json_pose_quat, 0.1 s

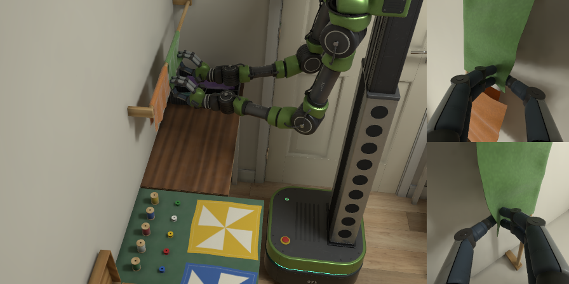R 694 -155 297, 84 -8 53, -53 6 85, 0, tips 0 -7 146, 12 11 147, -12 11 147. L 684 41 303, 84 -8 53, 53 -5 -85, 4, tips 0 11 145, 12 -10 147, -12 -11 147. Base. Camera 297 1669 1506, 10 -73 -68, -99 -14 0
{"right": {"position": [0.694, -0.155, 0.297], "rotation": [0.649, 0.356, 0.326, 0.588], "gripper": 0.000, "thumb": [0.000, -0.007, 0.146], "index": [0.012, 0.011, 0.147], "middle": [-0.012, 0.011, 0.147]}, "left": {"position": [0.684, 0.041, 0.303], "rotation": [0.588, -0.325, 0.358, -0.649], "gripper": 0.004, "thumb": [0.000, 0.011, 0.145], "index": [0.012, -0.010, 0.147], "middle": [-0.012, -0.011, 0.147]}, "base": [0.000, 0.000, 0.000]}

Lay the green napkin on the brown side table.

{"right": {"position": [0.695, -0.155, 0.294], "thumb": [0.000, -0.002, 0.146], "index": [0.012, 0.006, 0.147], "middle": [-0.012, 0.006, 0.147]}, "left": {"position": [0.686, 0.041, 0.299], "rotation": [0.588, -0.325, 0.359, -0.648], "gripper": 0.000, "thumb": [0.000, 0.006, 0.145], "index": [0.012, -0.005, 0.147], "middle": [-0.012, -0.005, 0.147]}}
